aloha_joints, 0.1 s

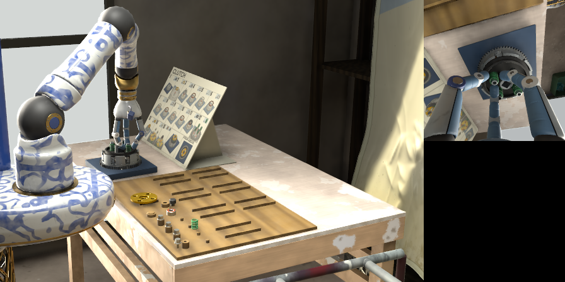R joints -38 48 37 89 -33 55 -68, 302 455 89, -1 -2 -100, -89 46 0, 23, tips 0 -20 147, 17 9 147, -17 9 146. Torso joints 531. Base. Camera 144 -1590 708, 20 94 -29, 98 -21 1
[-0.657, 0.840, 0.642, 1.551, -0.570, 0.968, -1.179, 0.16, 0.000, -0.020, 0.147, 0.017, 0.009, 0.147, -0.017, 0.009, 0.146, 0.531, 0.000, 0.000, 0.000]

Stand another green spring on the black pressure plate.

[-0.655, 0.829, 0.648, 1.548, -0.564, 0.981, -1.182, 0.17, 0.000, -0.020, 0.147, 0.017, 0.010, 0.147, -0.018, 0.010, 0.147, 0.531, 0.000, 0.000, 0.000]
